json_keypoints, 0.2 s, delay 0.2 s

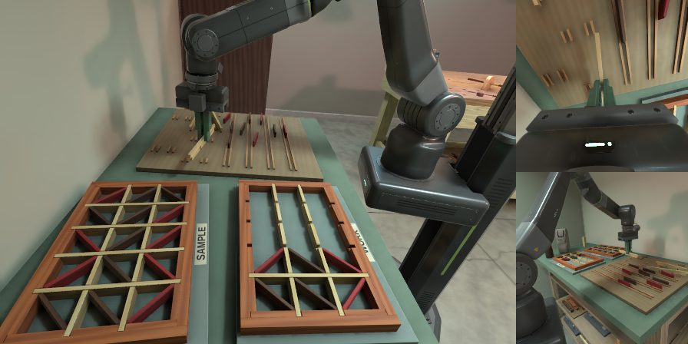R 621 207 74, -1 -1 -100, -100 -4 1, 5. Camera 388 796 368, 13 -84 -53, -98 -20 8
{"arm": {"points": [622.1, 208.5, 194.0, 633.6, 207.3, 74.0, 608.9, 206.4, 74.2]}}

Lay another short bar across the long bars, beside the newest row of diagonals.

{"arm": {"points": [560.3, 268.7, 197.0, 566.7, 262.5, 76.9, 547.5, 267.9, 77.3]}}
